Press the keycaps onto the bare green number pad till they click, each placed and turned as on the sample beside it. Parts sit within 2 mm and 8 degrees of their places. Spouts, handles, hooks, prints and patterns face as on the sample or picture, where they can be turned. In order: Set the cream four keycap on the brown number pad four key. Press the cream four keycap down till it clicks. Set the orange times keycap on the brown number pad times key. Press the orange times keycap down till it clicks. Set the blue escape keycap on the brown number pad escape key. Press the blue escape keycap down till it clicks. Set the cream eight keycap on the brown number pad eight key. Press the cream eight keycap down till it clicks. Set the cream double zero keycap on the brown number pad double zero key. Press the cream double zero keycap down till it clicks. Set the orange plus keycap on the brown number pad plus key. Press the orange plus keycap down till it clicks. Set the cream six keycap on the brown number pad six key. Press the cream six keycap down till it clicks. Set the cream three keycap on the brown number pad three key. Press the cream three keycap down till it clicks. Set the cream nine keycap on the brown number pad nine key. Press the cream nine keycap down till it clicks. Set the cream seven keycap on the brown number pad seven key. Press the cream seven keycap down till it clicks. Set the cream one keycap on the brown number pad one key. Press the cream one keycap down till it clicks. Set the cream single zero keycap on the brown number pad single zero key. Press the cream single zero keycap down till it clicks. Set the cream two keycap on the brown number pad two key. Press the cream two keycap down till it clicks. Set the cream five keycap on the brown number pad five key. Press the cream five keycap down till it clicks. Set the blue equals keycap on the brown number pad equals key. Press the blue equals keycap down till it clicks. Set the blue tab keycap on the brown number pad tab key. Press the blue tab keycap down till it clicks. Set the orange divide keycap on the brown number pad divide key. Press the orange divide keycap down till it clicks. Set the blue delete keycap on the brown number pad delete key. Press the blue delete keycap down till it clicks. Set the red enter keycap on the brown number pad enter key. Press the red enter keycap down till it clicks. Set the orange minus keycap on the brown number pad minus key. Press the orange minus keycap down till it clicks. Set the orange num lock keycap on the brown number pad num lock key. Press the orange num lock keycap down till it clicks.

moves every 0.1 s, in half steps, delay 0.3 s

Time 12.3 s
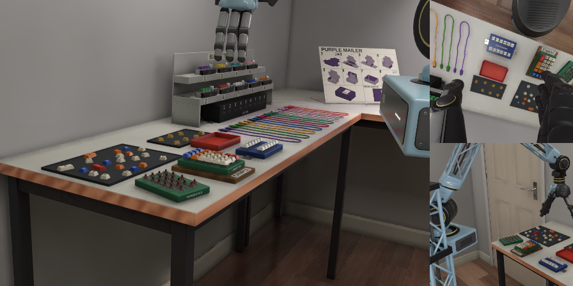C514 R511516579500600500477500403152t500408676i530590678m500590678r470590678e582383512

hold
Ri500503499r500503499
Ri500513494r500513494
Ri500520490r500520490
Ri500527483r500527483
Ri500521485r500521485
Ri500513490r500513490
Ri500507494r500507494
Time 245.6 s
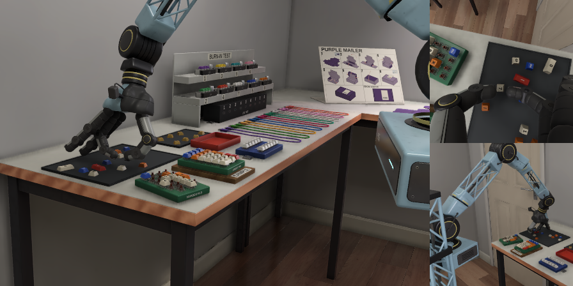C514 R444577519489593465406501533017t500479658i530622659m500520660r470622659e523430506

R500528494502504506500
R500524496
R500514498
hold
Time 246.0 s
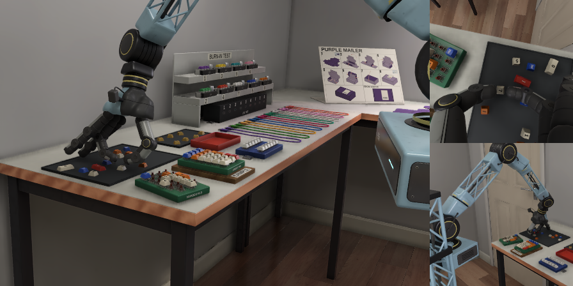C514 R444580518487593465406500534017t500479658i530623659m500520660r470625657e523431507

hold
Ri500502498m500498500
Rt500504501m500495500
Rm500495500
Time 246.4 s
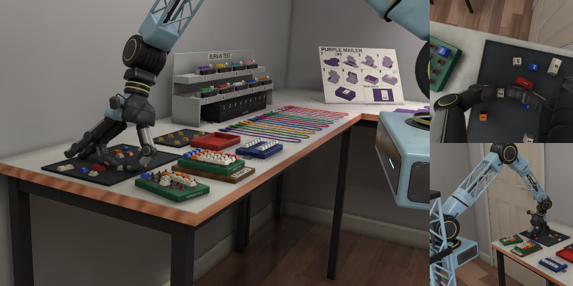C514 R444583517484593467407496535017t500479657i530623659m500520660r470626656e523431507

Rm500495500
Rt500500501m500498500
Rt500500499i500501499m500497498r500496503
R500508500i500499501r500493506
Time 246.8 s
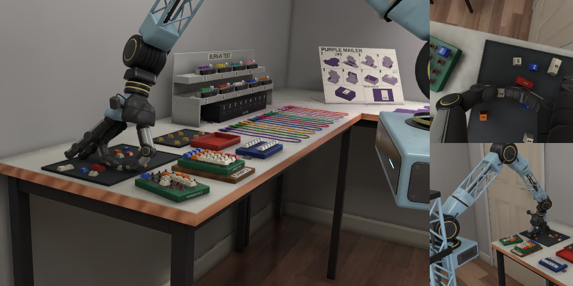C514 R444582517484593467407496535011t500482658i530622659m500516660r470626656e523431507

Rt500501499i500498502m500496498r500493506
Ri500498502r500493506
R502512500
R502518500i500498502r500493506
R502524500
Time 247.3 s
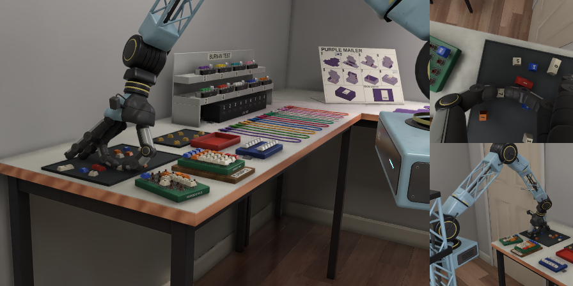C514 R444583517484593467407496535011t500481657i530620661m500515660r470625656e523431507

R502530500
R502530500
hold
hold
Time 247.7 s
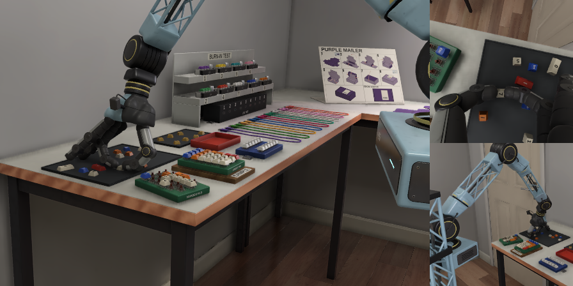C514 R444583517483593467407495536011t500481656i530617663m500515660r470625656e523431507

R502524502
R500520502
R502518502
R502514502
R502512502
R500508502
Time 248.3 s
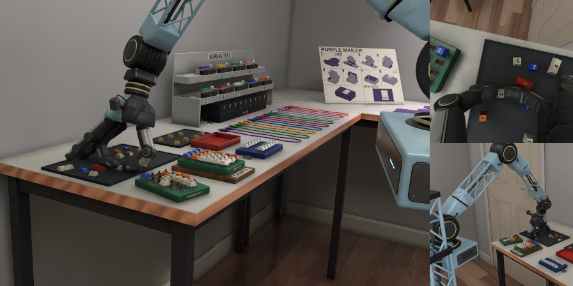C514 R443583517483593468407495536011t500481656i530618663m500515659r470625656e523431507

R500506500
R502504500
R502500500
R502496500
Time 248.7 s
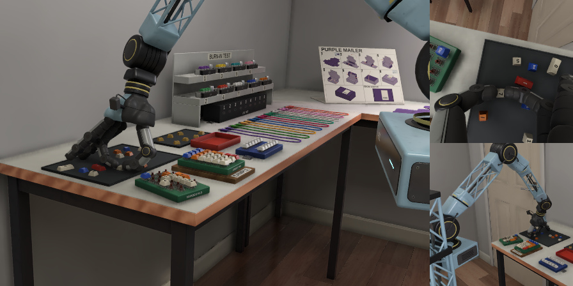C514 R443583517483593467407496536011t500481657i530618663m500515660r470625657e523431507

R500492500
R502488500i500499500r500493506
R502484500r500492506
R500484500i500498501r500492506
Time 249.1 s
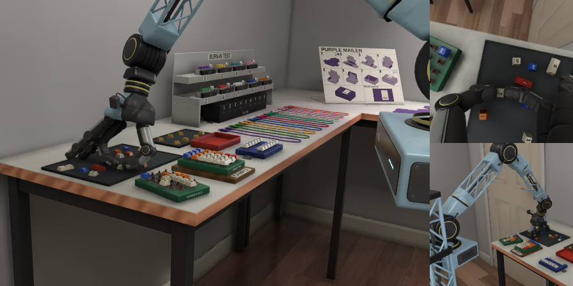C514 R444582517484593467407496535011t500481657i530618663m500515660r470623658e523431507

R500486500i500495503r500493505
hold
hold
hold
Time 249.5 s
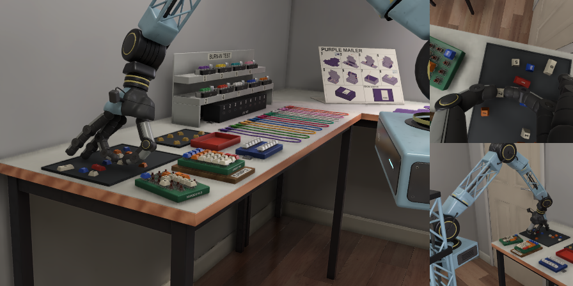C514 R444579517485593466407498535011t500481658i530616664m500514660r470614665e524429506

R507490489500504500500
R518478477500508498500
R536476451500516498500
R551482434500522498500
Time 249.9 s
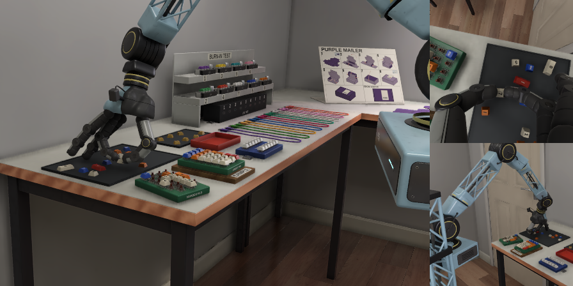C514 R444578517485593466407498536011t500481658i530611667m500514660r470611667e525428506

R560488423500526500500
R562488423498528500500
R560492423498528498500
R559492425498526498500e537458457
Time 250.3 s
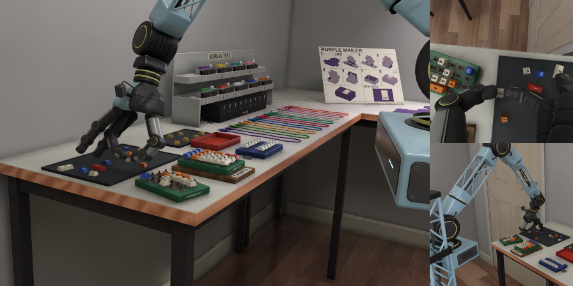C514 R453574505481593468413499549011t500481658i530611667m500514660r470611667e532418499

R553496432500522498500e531466464
R544500443500518498500t500503499i500499501r500499501e524476476
R529510464500512498500e512490493
R515514481498506500500i500498501e500500502
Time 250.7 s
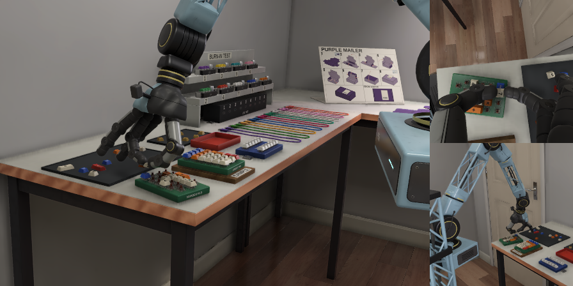C514 R464572491476593471423499564011t500481658i530611667m500514660r470611667e538411493

R505512492498502500500i500499501m500497499e496504504
Re496502502
hold
hold
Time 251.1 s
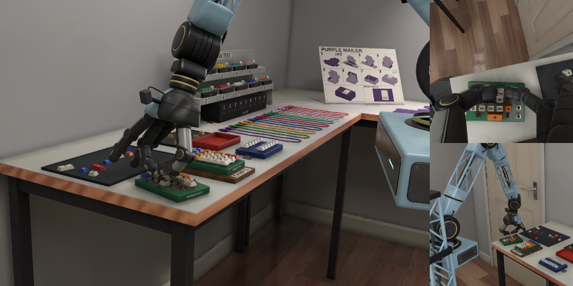C514 R469574485474593473428500569010t500481658i530610668m500515660r470610668e542408490

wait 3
R500506500502502500500
R500512500502504502500
R500514500
R500510502
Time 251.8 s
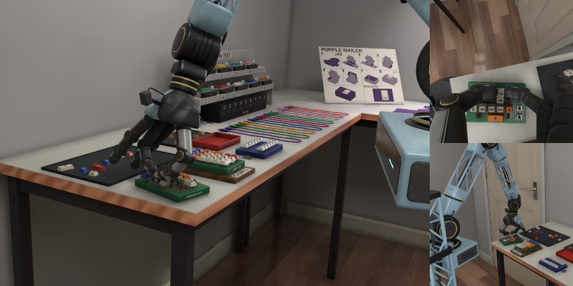C514 R469574484474593473428500569010t500481658i530610668m500515661r470610668e541409490

R500506500
hold
hold
R500502500
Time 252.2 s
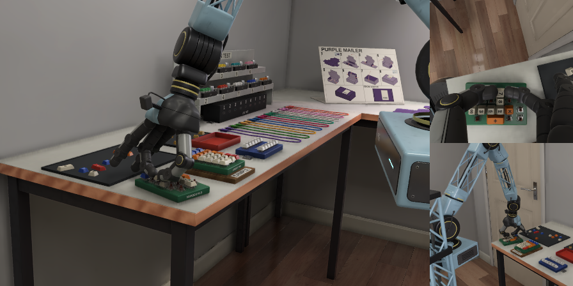C514 R469577485473593474429499571010t500481658i530610668m500515661r470610668e540410492

hold
hold
hold
R500502498
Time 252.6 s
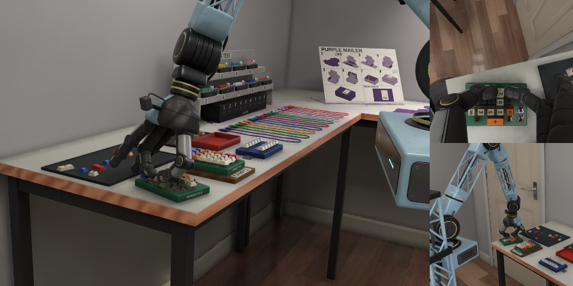C514 R469577484473593474429499571010t500481658i530610668m500515661r470610668e540410493

R500502496
hold
hold
Rt500501500m500496498
R500500500
